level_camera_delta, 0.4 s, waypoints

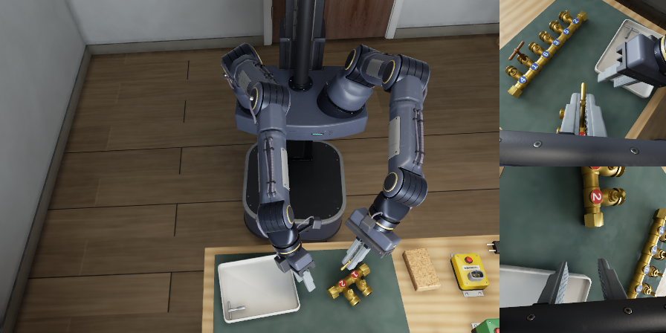R 96 1076 403, 33 86 -38, 48 -50 -72, 38. L 193 950 400, -45 80 -39, -60 6 80, 6. Camera 1941, -4 81 58, 100 4 0

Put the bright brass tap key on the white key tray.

R352463507500500500500 L365570502494470512495
